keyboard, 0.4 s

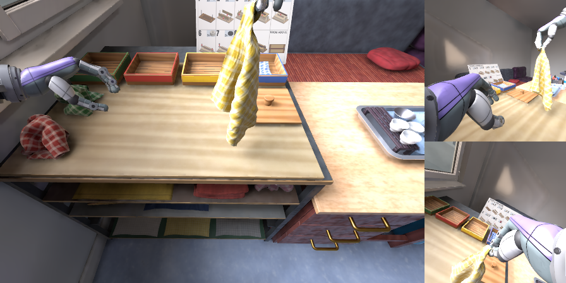R 77 80 357, -13 98 17, 4 -17 99, 0, tips 15 41 124, 22 49 125, 8 49 124, -13 47 121. L -237 254 345, 70 71 4, -36 41 -84, 35, tips 15 -22 124, 21 -71 126, 4 -72 125, -12 -72 121. Base. Head 0 50. Camera 435, 0 77 64, 100 0 0

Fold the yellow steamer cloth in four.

R> a52 r16 w19 q3 j1
